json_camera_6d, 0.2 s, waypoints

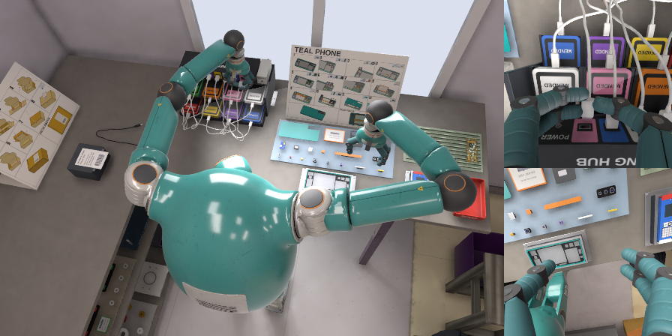R 375 -42 1295, 9 47 88, 92 30 -26, 85, tips 0 -51 146, 12 50 147, -12 50 147. L -46 -321 1547, 7 50 87, -96 -19 18, 7, tips 0 14 129, 12 -7 130, -12 -13 130. Base. Camera 1348, -9 -47 -88
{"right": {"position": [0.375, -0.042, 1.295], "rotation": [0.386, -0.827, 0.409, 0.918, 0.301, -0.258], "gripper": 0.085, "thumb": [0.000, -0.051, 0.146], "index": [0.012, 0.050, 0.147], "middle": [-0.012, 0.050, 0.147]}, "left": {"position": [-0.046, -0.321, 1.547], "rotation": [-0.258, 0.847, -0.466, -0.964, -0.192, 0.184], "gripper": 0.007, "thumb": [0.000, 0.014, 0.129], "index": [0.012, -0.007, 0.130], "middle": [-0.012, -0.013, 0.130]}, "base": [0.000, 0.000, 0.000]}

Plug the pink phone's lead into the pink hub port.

{"right": {"position": [0.374, -0.042, 1.295], "rotation": [0.386, -0.827, 0.408, 0.918, 0.302, -0.257], "gripper": 0.084, "thumb": [0.000, -0.051, 0.145], "index": [0.012, 0.051, 0.146], "middle": [-0.012, 0.050, 0.147]}, "left": {"position": [-0.042, -0.333, 1.552], "rotation": [-0.261, 0.830, -0.494, -0.964, -0.193, 0.185], "gripper": 0.000, "thumb": [0.000, 0.001, 0.121], "index": [0.012, 0.003, 0.125], "middle": [-0.012, -0.002, 0.125]}, "base": [0.000, 0.000, 0.000]}
